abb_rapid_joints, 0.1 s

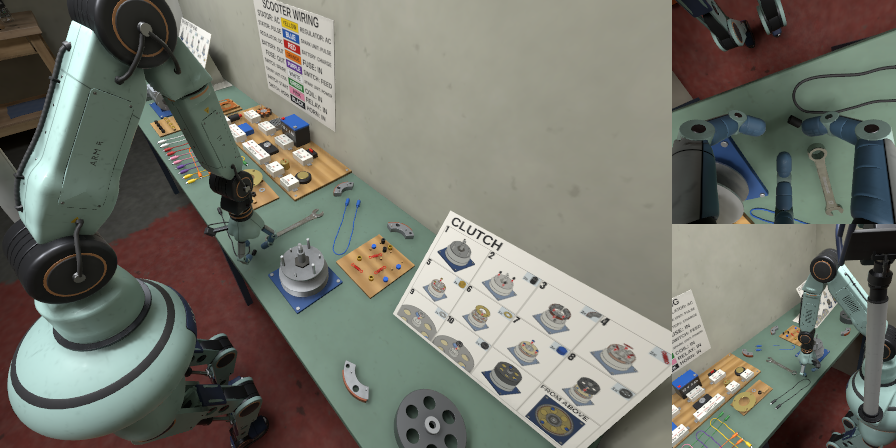R joints -12 28 138 -11 7 -18, 294 68 31, 0 0 -100, 76 65 0, 43, tips 0 -30 132, 25 15 133, -25 15 133. Torso joints 289. Base. Camera 145 -526 736, 41 55 -73, 79 -62 -2
MoveAbsJ [-12.0,28.2,138.3,-11.4,7.0,-17.7], vmax, fine, tool0;
g_MoveTo 43.3;
Set_thumb [0.0,-30.1,132.2];
Set_index [25.5,14.8,132.7];
Set_middle [-25.5,14.8,132.7];
Set_torso [289.4];
Set_base [0.0,0.0,0.0];

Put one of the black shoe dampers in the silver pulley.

MoveAbsJ [-11.9,29.7,138.1,-14.0,5.7,-15.2], vmax, fine, tool0;
g_MoveTo 43.6;
Set_thumb [0.0,-29.9,132.1];
Set_index [25.8,14.8,132.8];
Set_middle [-25.8,14.9,132.8];
Set_base [-0.2,0.0,0.0];
